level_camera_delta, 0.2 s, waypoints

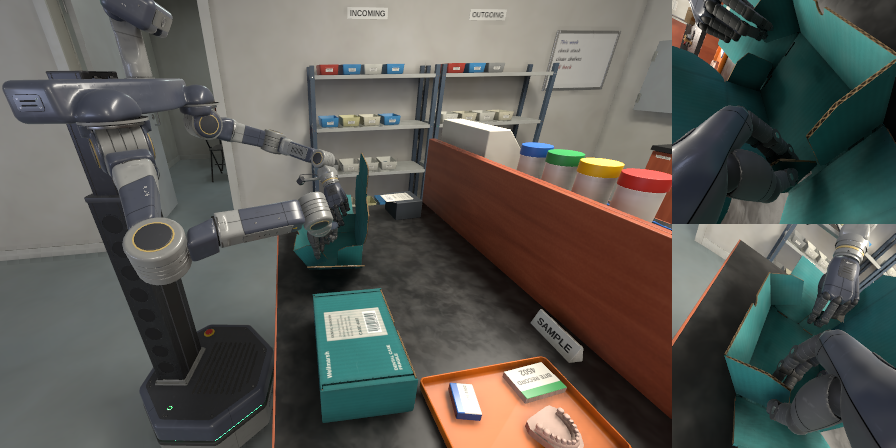R -57 449 747, 0 99 15, 7 -15 99, 16, tips 15 32 125, 23 63 125, 6 62 125, -10 40 66, -21 39 60. L 6 470 978, 31 95 2, -6 0 100, 0, tips 15 -40 124, 23 -53 126, 6 -53 125, -10 -43 56, -22 -41 51. Base. Camera 1337, -1 44 90, 100 2 0

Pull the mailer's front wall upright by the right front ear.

R501500502500497500491t500506500i500495500m500495500r500500501l501500499 L501503501500500501500t501488496i499507497m500504498r500500500l501501501 B500500500
